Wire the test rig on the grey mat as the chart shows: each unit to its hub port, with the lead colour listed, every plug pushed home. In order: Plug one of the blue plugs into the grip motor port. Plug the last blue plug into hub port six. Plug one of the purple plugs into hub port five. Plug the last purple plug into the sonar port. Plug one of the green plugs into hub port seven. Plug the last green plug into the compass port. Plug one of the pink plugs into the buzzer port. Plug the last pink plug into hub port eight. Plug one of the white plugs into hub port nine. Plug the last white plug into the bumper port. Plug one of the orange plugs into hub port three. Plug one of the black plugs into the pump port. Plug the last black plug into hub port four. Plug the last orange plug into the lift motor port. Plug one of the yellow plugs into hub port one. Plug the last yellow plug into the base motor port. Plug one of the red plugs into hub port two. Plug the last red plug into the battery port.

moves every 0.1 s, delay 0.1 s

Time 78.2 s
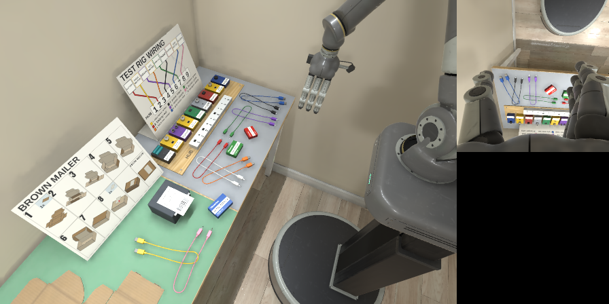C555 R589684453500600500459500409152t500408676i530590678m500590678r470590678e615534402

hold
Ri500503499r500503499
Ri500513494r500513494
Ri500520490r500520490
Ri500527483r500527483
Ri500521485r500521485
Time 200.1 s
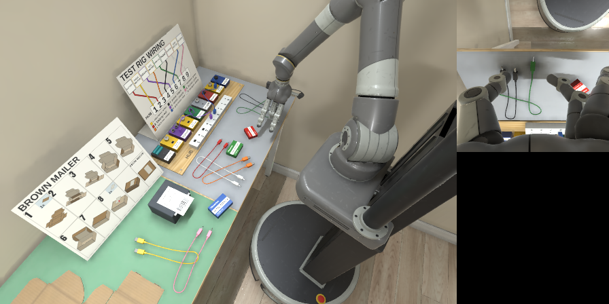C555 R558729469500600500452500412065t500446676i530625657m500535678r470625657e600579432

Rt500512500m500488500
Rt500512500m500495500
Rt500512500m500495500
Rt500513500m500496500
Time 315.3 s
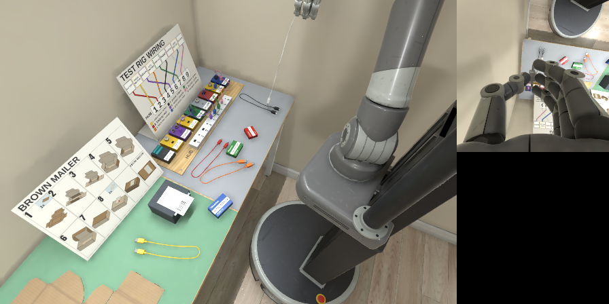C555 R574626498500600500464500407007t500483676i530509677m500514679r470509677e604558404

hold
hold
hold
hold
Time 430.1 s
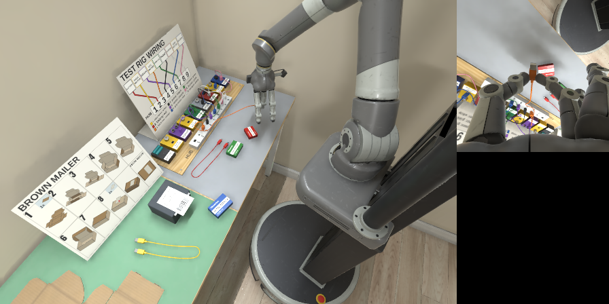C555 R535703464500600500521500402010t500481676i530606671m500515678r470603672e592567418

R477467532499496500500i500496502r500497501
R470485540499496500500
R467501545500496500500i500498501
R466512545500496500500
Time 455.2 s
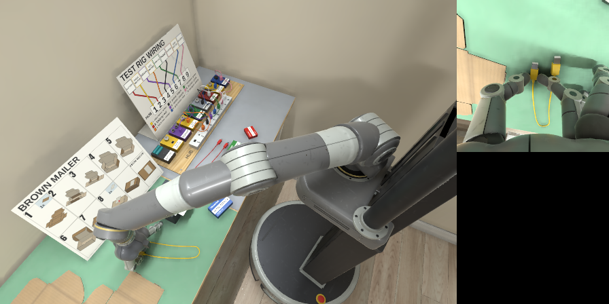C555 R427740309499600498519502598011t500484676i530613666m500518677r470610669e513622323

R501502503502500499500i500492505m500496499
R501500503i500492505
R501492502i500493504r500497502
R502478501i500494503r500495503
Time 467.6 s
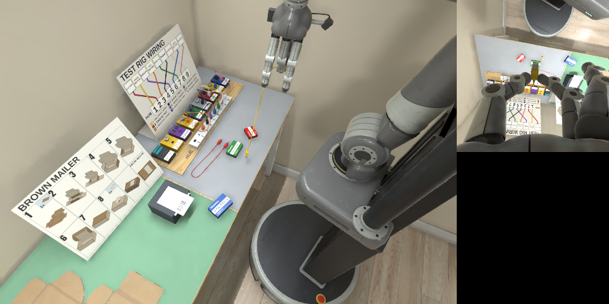C555 R546627421500600500469500405011t500485675i530600673m500519677r470600674e618551354

R516506513501493500500
R516507513501494500500
R515507512500495500500
R512508510500495500500
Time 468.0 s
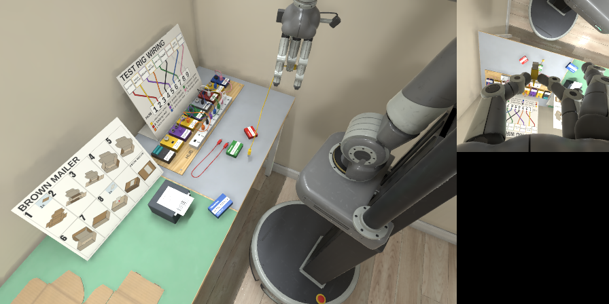C555 R553630427499600500479500402011t500485675i530600673m500519677r470600674e619551354

R506511506
R499514502
R489518500501499499500
R482522500
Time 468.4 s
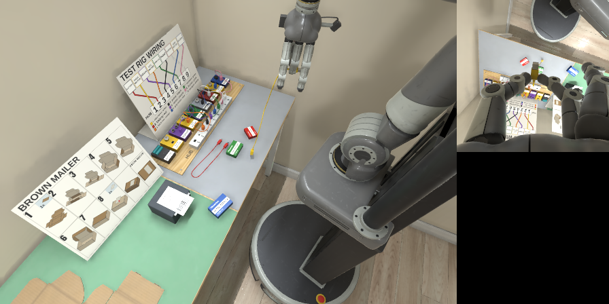C555 R552636429500600500482500402011t500485675i530600673m500519677r470600674e616550356

R479525501500499500500
R479525501500498501500
R479525501500498501500
R478525502500498501500
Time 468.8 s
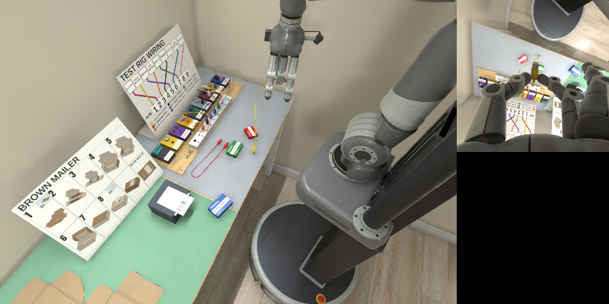C555 R543647429500600500484500401011t500485675i530600673m500519677r470600674e608549361

R477526507500497501500
R476527513501496501500
R476526522501494501500
R477524531500492501500
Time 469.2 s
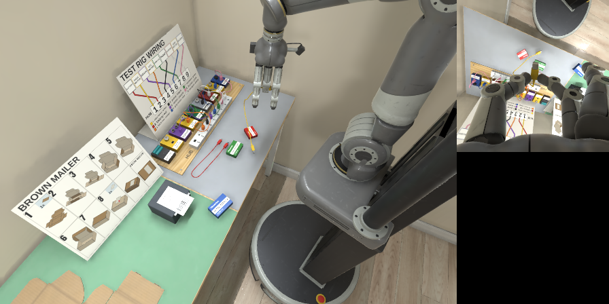C555 R532659435500600500490500400011t500485675i530600673m500519677r470600674e593549369

R478522538500491501500
R480522542501491501500
R481523543501491501500
R483525542501491501500
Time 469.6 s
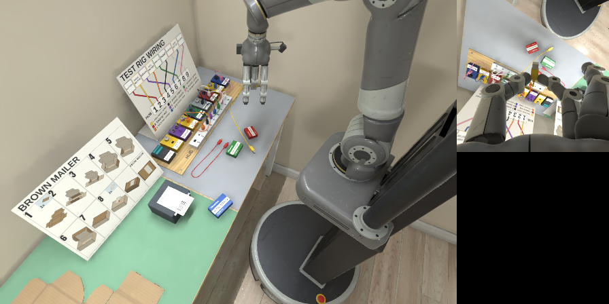C555 R523669452501600499504499400011t500485675i530600673m500519677r470600674e574554382

R486525538501492501500
R489523533501494501500e483516531
R491522532501495501500e494515536
R491525536501494501500e500518542
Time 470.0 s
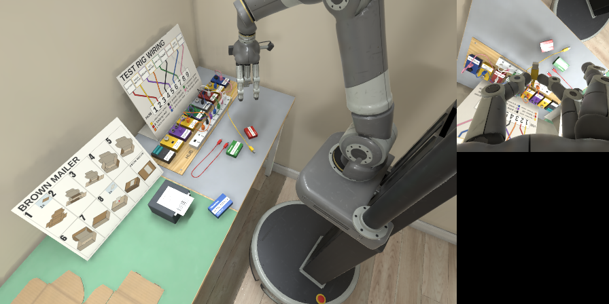C555 R517680467501600499514499401011t500485675i530600673m500519677r470600674e564562397

R490529539501493501500e501523547
R489532541501493501500e503528548
R488533541501493501500e504533549
R489535539501494501500e503535545
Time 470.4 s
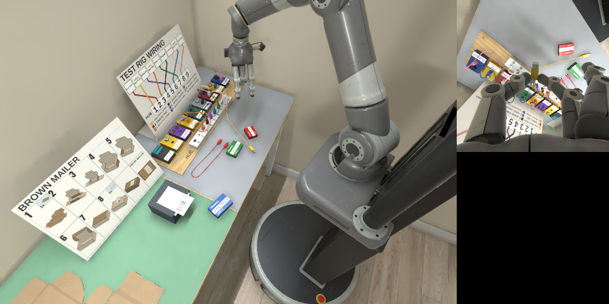C555 R512694485501600499525499403011t500485675i530600673m500519677r470600674e564575418

R490537536501495501500e501537541
R490540531501496501500e500539536
R491541528501497501500e498539531
R493541522501497501500e496536524
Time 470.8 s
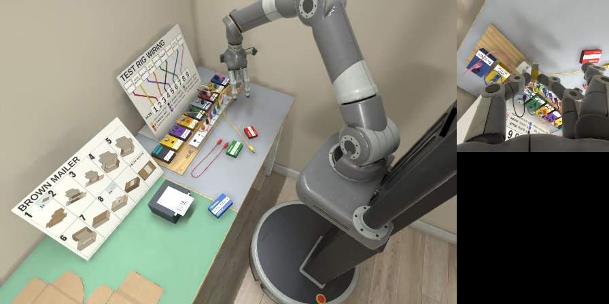C555 R508712499501600499531499405011t500485675i530600673m500519677r470600674e563593435

R495540515e497531519
R497536508501499501500e502526516
R499528504e504519512
R500516501
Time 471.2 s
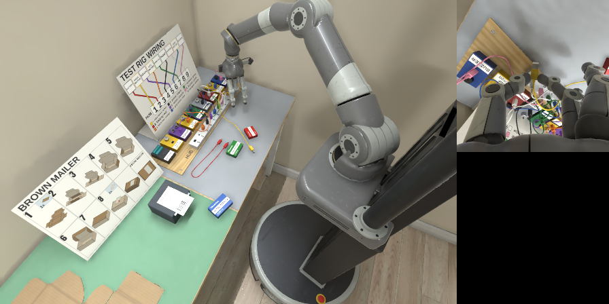C555 R507728503500600499533499406011t500485675i530600673m500519677r470600674e563605442

R500504500
hold
hold
hold
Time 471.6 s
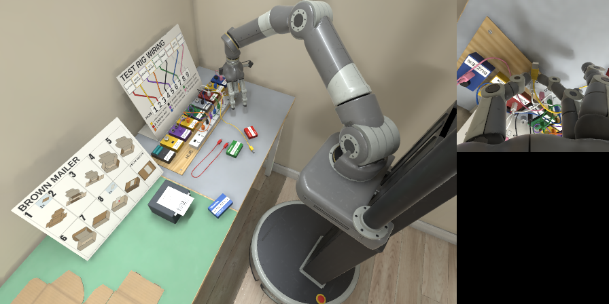C555 R507729503500600500533500406011t500485675i530600673m500519677r470600674e563605443

hold
hold
R500504500
R500508499
R500509499
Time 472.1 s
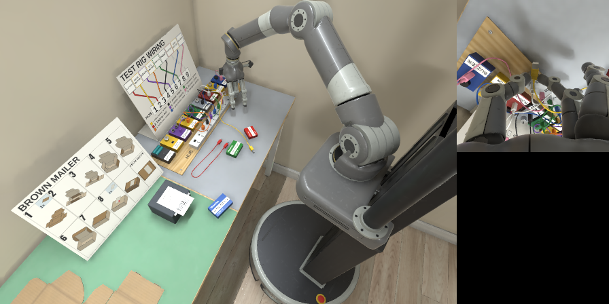C555 R507730503500600500533500406011t500485675i530600673m500519677r470600674e563606443

R500507499501500500500
R500504500t500503499m500493497
hold
hold
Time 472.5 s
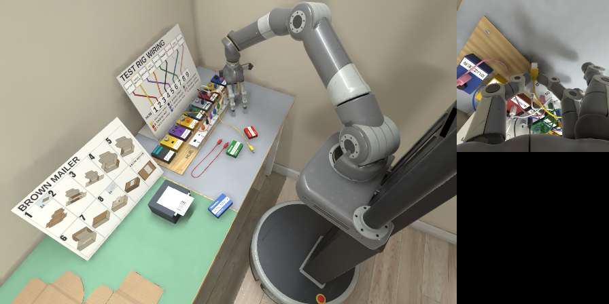C555 R507732503500600501533501405009t500485675i530600673m500517676r470600674e562607443

Rm500495499
R500502499m500496499
R500504499i500502500m500497500r500502499
R500505499t500503500i500504499m500498500r500504498
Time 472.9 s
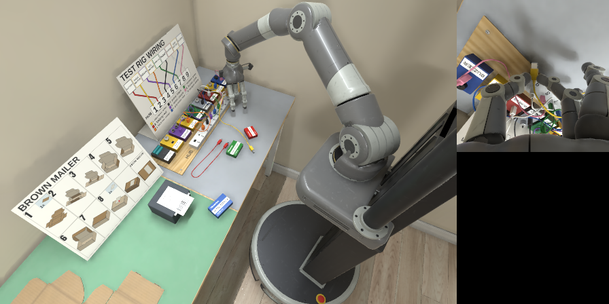C555 R507732503500600501533501405009t500485675i530600673m500517676r470600674e562607443

R500506499t500502500i500505498r500505497
R500507499i500504497m500498500r500505497
Ri500504497m500498500r500505497
R500506499i500504497r500505497
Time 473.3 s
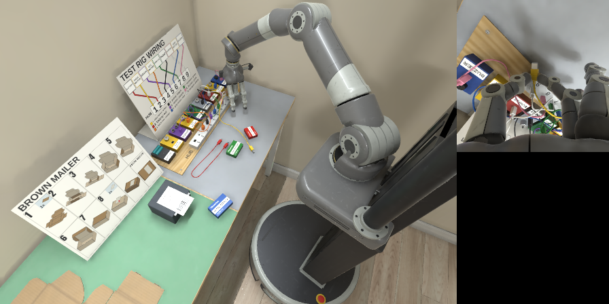C555 R507733503500600501533501405011t500485676i530606671m500519677r470605671e562608443

Ri500504497m500497499
Ri500503498r500503498
Ri500503498r500503498
hold
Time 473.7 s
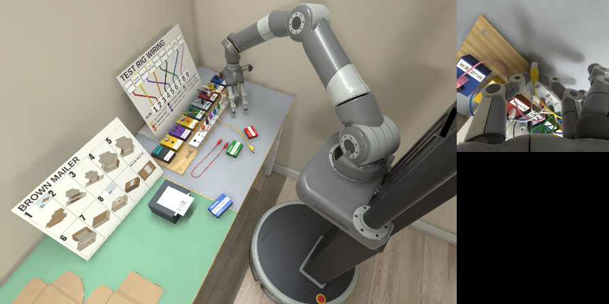C555 R507734503500600501533501406012t500485676i530610668m500520677r470610668e562608443

R500500499500500499500t500503499m500495498
R500501499502500492500t500504499i500497502m500493498r500497502
R500501500505500486500i500494504r500494504
R499501500506500483500i500493504r500492505
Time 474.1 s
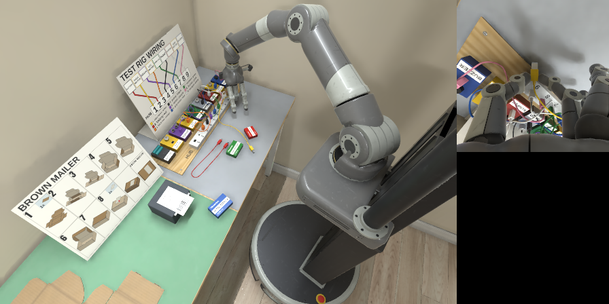C555 R507734503508600503533500406011t500485676i530610668m500519677r470610668e555609441

R500502500506500482500i500493504
R500502501506500481500i500495503r500495503
R500503500506500481500
R499504500507500482500
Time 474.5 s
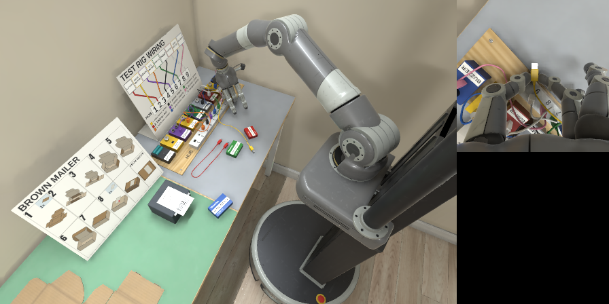C555 R508735503533594511533500406010t500485676i530602672m500519677r470603673e540618434

R499505500507500482500
R498506500506500483500t500505499i500498501m500493498r500498500
R498506499505500485500
R498504499504500490500
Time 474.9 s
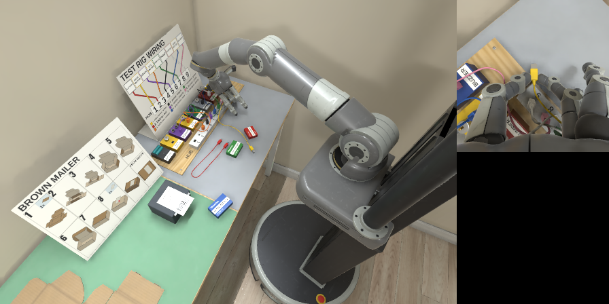C555 R507737503555581519533500406009t500486676i530601673m500518677r470600674e529633428

R498503499502500495500
R499502500501500498500t500506497m500494498
R500500500
R502494501500500502500
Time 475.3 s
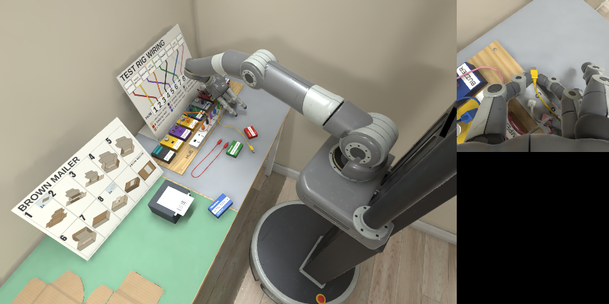C555 R507737503561577521533500406007t500487676i530600674m500517677r470600673e527638427

R504487502499500504500
R506479502498500508500
R504478501497500511500
R502485500
